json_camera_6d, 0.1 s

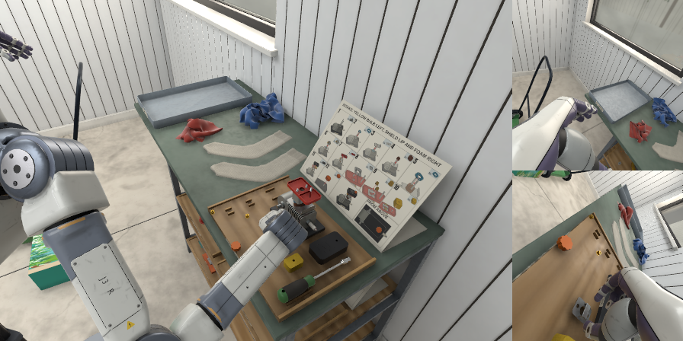R 66 193 843, 36 58 73, -50 -54 68, 19, tips 15 23 125, 15 70 125, 6 44 74, -10 40 66, -22 39 60. L -705 -350 911, 76 45 46, 19 53 -82, 96, tips 15 12 123, 21 -106 124, 4 -106 125, -13 -107 122, -28 -104 102. Camera 739, 0 -78 -63
{"right": {"position": [0.066, 0.193, 0.843], "rotation": [-0.791, 0.605, -0.094, -0.497, -0.545, 0.676], "gripper": 0.019, "thumb": [0.015, 0.023, 0.125], "index": [0.015, 0.070, 0.125], "middle": [0.006, 0.044, 0.074], "ring": [-0.010, 0.040, 0.066], "little": [-0.022, 0.039, 0.060]}, "left": {"position": [-0.705, -0.350, 0.911], "rotation": [0.617, -0.716, -0.325, 0.186, 0.534, -0.825], "gripper": 0.096, "thumb": [0.015, 0.012, 0.123], "index": [0.021, -0.106, 0.124], "middle": [0.004, -0.106, 0.125], "ring": [-0.013, -0.107, 0.122], "little": [-0.028, -0.104, 0.102]}}

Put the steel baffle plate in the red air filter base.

{"right": {"position": [0.067, 0.206, 0.853], "rotation": [-0.791, 0.604, -0.092, -0.495, -0.545, 0.677], "gripper": 0.019, "thumb": [0.015, 0.022, 0.124], "index": [0.015, 0.070, 0.125], "middle": [0.006, 0.044, 0.074], "ring": [-0.010, 0.040, 0.066], "little": [-0.021, 0.039, 0.060]}, "left": {"position": [-0.705, -0.350, 0.911], "rotation": [0.617, -0.717, -0.325, 0.186, 0.534, -0.825], "gripper": 0.096, "thumb": [0.015, 0.012, 0.123], "index": [0.021, -0.106, 0.124], "middle": [0.004, -0.106, 0.125], "ring": [-0.013, -0.107, 0.122], "little": [-0.028, -0.104, 0.102]}}
